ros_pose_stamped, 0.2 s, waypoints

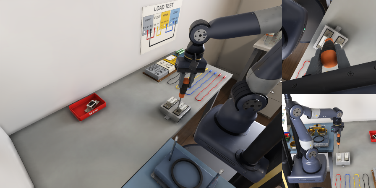R 282 148 221, -2 4 -100, 67 74 1, 29. Base. Camera 51 693 637, 50 -57 -65, -72 -69 5
pose: {position: {x: 0.2819, y: 0.1483, z: 0.2213}, orientation: {x: -0.361, y: -0.932, z: -0.013, w: 0.015}}
gripper: {position: 0.0289}
base: {forward: 0.0000, left: 0.0000, turn_left: 0.000}

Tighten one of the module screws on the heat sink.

pose: {position: {x: 0.2823, y: 0.1476, z: 0.2191}, orientation: {x: -0.536, y: -0.844, z: -0.016, w: 0.012}}
gripper: {position: 0.0004}
base: {forward: 0.0001, left: 0.0000, turn_left: 0.000}
